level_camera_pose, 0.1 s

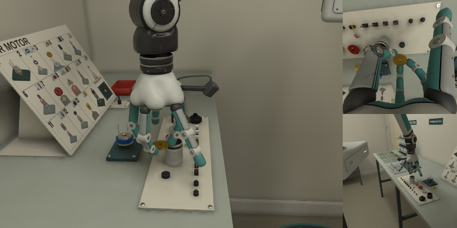R -31 282 517, -1 100 0, -90 -1 -44, 29, tips 0 -22 146, 101 -32 140, 13 18 146, -13 18 146, -100 -32 140. Camera 1212, -1 39 92, 100 3 0
R492570379499600500410499456029t500500500i500500500m500500500r500500500l500500500

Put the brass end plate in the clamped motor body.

R486564388500600500410500456014t500505498i499500500m497496498r502497498l502501501
